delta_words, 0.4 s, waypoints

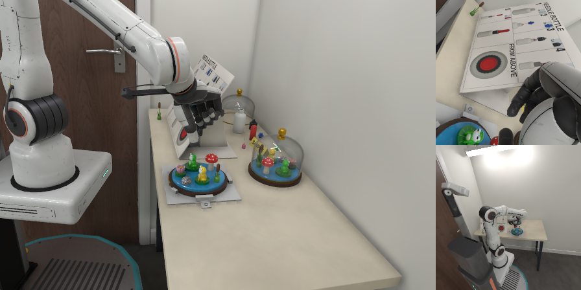R -16 345 778, 31 94 10, 10 -14 99, 10, tips 24 44 154, 25 89 157, 9 62 105, -14 57 94, -30 56 85. Base. Camera 1233, 4 42 91, 100 -9 0

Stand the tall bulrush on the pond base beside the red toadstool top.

R left 62 up 5 away 155 tipaway 2 ccw 15 tipleft 3 close 1t500500500i500500500m500500500r500500500l500501499 B500500500
